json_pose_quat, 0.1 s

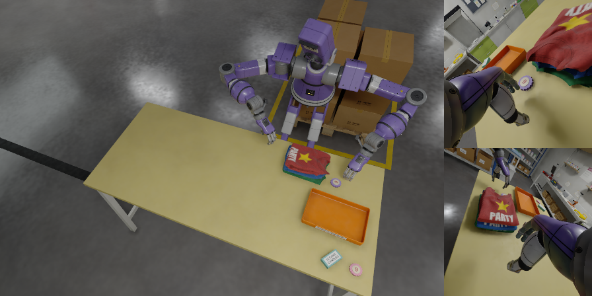R 431 -146 158, 0 0 -100, 50 87 0, 59, tips 15 10 125, 21 84 125, 4 84 126, -13 84 122. L 431 329 55, 0 0 -100, -93 36 0, 64, tips 15 -7 124, 21 -86 125, 4 -86 125, -12 -87 122. Base. Camera 1439 72 1432, -53 -27 -80, -39 92 -5
{"right": {"position": [0.431, -0.146, 0.158], "rotation": [0.001, 0.257, 0.966, -0.002], "gripper": 0.059, "thumb": [0.015, 0.010, 0.125], "index": [0.021, 0.084, 0.125], "middle": [0.004, 0.084, 0.126], "ring": [-0.013, 0.084, 0.122]}, "left": {"position": [0.431, 0.329, 0.055], "rotation": [0.001, -0.564, 0.826, -0.002], "gripper": 0.064, "thumb": [0.015, -0.007, 0.124], "index": [0.021, -0.086, 0.125], "middle": [0.004, -0.086, 0.125], "ring": [-0.012, -0.087, 0.122]}, "base": [0.000, 0.000, 0.000]}

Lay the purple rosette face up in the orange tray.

{"left": {"position": [0.443, 0.318, 0.059], "rotation": [0.001, -0.579, 0.816, -0.002], "gripper": 0.070, "thumb": [0.015, -0.005, 0.124], "index": [0.021, -0.088, 0.125], "middle": [0.004, -0.088, 0.125], "ring": [-0.012, -0.089, 0.122]}}
